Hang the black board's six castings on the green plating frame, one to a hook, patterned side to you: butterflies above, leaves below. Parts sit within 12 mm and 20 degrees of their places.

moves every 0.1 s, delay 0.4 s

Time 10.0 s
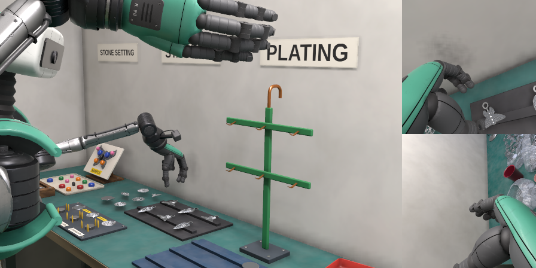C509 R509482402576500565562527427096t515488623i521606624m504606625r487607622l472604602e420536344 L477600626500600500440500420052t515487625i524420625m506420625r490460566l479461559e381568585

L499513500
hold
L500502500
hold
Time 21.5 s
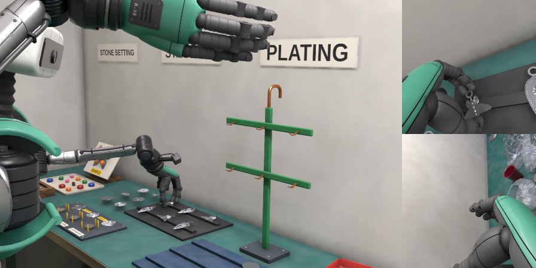C509 R509482402576500565562527427096t515488623i521606624m504606625r487607622l472604602e420536344 L475615623501600502449502414041t515481624i524425625m506424625r490460566l479461559e378572583

L500497500r500500497l500500498
L499496500r500499497l500500498
L499494500
L500493500r500499498l500499498
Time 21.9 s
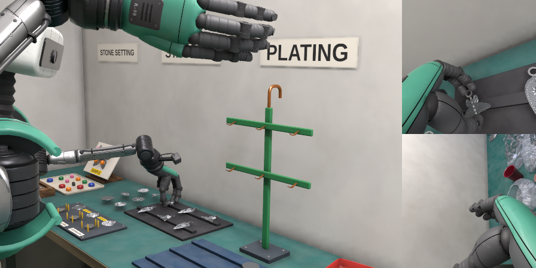C509 R509482402576500565562527427096t515488623i521606624m504606625r487607622l472604602e420536344 L475614623501600502449502414039t515479624i524426625m506425625r490460562l479460555e378571583

L500491500
L500491500
L500493500r500499499l500499499
hold
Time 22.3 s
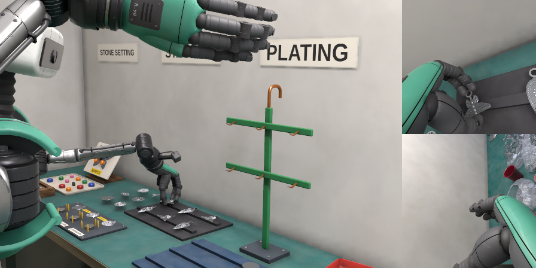C509 R509482402576500565562527427096t515488623i521606624m504606625r487607622l472604602e420536344 L475613623501600502449502414039t515479624i524426625m506425625r490460559l479460553e378571583

hold
Lr499499499
hold
L500497500
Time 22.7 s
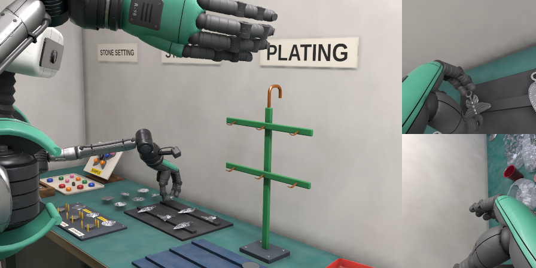C509 R509482402576500565562527427096t515488623i521606624m504606625r487607622l472604602e420536344 L475610624501600502449502414039t515479624i524426625m506425625r490459557l478459552e378570584

L500493500
L500488500
L500484499
L501477496e502491503
L502469491500501499500
L504463482503502496500
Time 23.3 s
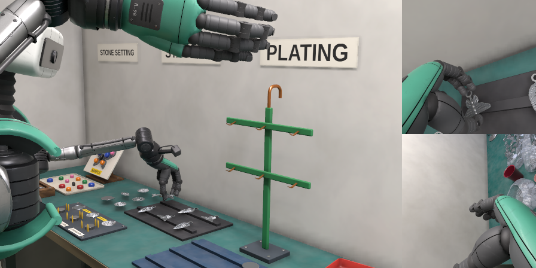C509 R509482402576500565562527427096t515488623i521606624m504606625r487607622l472604602e420536344 L475608624501600502449502414039t515479624i524426625m506425625r490458556l478458551e378570584

L506461473507503492500
L508461467510504489500
L509463463511504488500
L510465461511505488500
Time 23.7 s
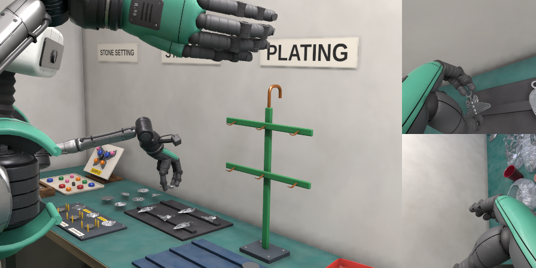C509 R509482402576500565562527427096t515488623i521606624m504606625r487607622l472604602e420536344 L476597621503600503449503414039t515479624i524426625m506425625r490458556l478458551e378566585

L511467460511505488500
L511469459512505488500
L511471459513505487500
L512473459513505487500
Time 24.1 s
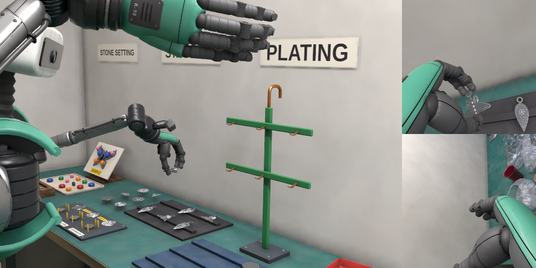C509 R509482402576500565562527427096t515488623i521606624m504606625r487607622l472604602e420536344 L480580607519597517446525419039t515479624i524426625m506425625r490458556l478458551e376564586

L512474460513504488500e519507497
L512474459514504489500
L513474459514504488500
L514476458514504488500
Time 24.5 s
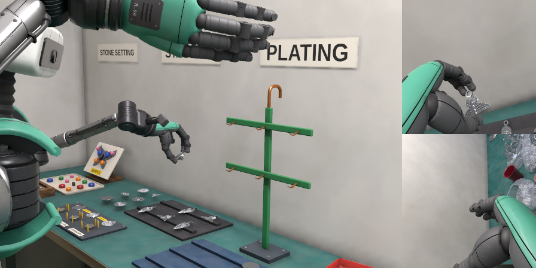C509 R509482402576500565562527427096t515488623i521606624m504606625r487607622l472604602e420536344 L486567590538587532447549431039t515479624i524426625m506425625r490458556l478458551e380567585

L515476458514504489500
L515476457514503489500e536506488
L516476457514503489500e537503487
L517477458513502490500e537502485
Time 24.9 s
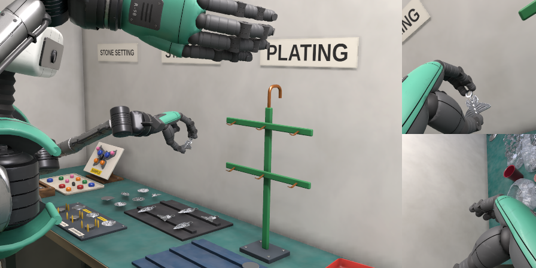C509 R509482402576500565562527427096t515488623i521606624m504606625r487607622l472604602e420536344 L491556575552573544453568444039t515479624i524426625m506425625r490458556l478458551e388570583

L518479461511502491500e535501483
L517481467509502493500e530498484
L516485474507501495500e526497486
L515490483504501497500
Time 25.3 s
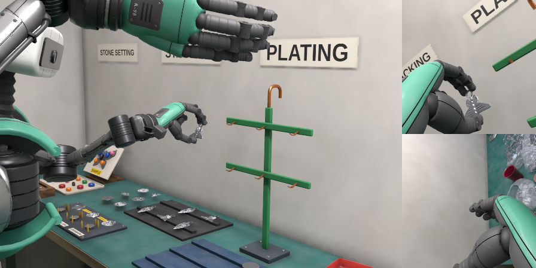C509 R509482402576500564562527427096t515488623i521606624m504606625r487607622l472604602e420536344 L499544554566550556464587465039t515479624i524426625m506425625r490458556l478458551e407573576

L514494491
L508497497
L502499499
hold
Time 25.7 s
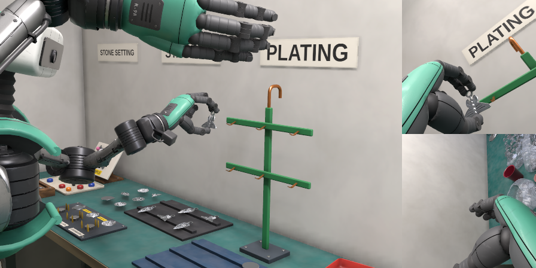C509 R509482402576500565562527427096t515488623i521606624m504606625r487607622l472604602e420536344 L507536541571536560472593476039t515479624i524426625m506425625r490458556l478458551e419572570

Li498506499m501506498r500499499
L500501501
L500508503501500501500
L501515505502500501500
L502516506
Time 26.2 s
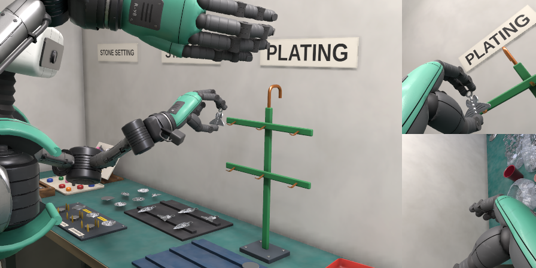C509 R509482402576500565562527427096t515488623i521606624m504606625r487607622l472604602e420536344 L510535540572536560473593477039t515479624i524426625m506425625r490458556l478458551e421572569

L504513506501500501500
L503507504
hold
L499500500
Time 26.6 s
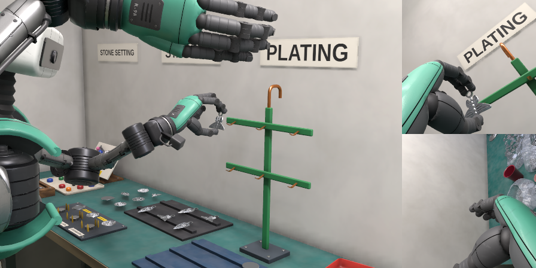C509 R509482402576500565562527427096t515488623i521606624m504606625r487607622l472604602e420536344 L510539541571535560472594479039t515480624i524426625m506426625r490457556l478458551e418574570

hold
hold
L500499500
L502500501
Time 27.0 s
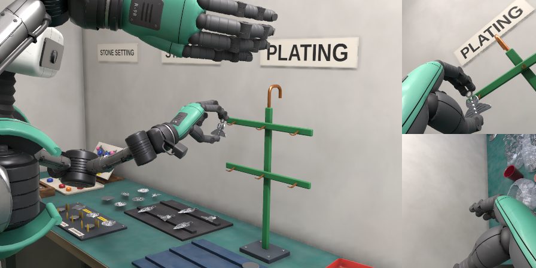C509 R509482402576500565562527427096t515488623i521606624m504606625r487607622l472604602e420536344 L511542542571536561471593479039t515480624i524426625m506426625r490457556l478458551e417575570

L505502503
L506504505
L506504505
L505503504501500499500e499497502
L504503504502500498500
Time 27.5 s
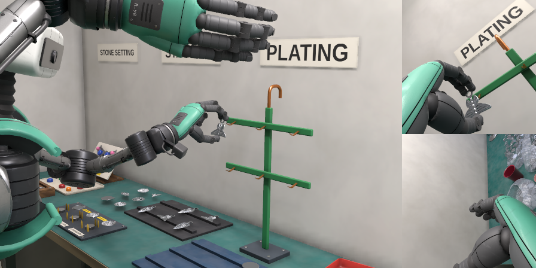C509 R509482402576500565562527427096t515488623i521606624m504606625r487607622l472604602e420536344 L512542543571536561471593479039t515480624i524426625m506426625r490457556l478458551e417575570

L504503504502500497500
L505504504503500497500
L504503503502500497500
L503502503501500498500
